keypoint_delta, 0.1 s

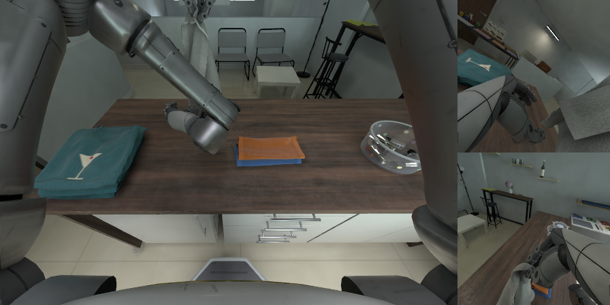R -74 52 516, -3 90 44, 100 0 8, 0, tips 16 35 134, 26 51 135, 7 52 136, -11 51 132. L -159 310 491, 0 27 96, 100 0 0, 59, tips 12 -13 134, 25 -88 135, 7 -89 135, -11 -89 131. Base. Head 0 49. Camera 1379, 0 75 66, 100 0 0

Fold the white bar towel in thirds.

R500500500505500500496500499t505539481i492478488m499487492r500500500 L500500500505500500496500500t500500500i500500500m500501500r500501500 B500500500 E500500
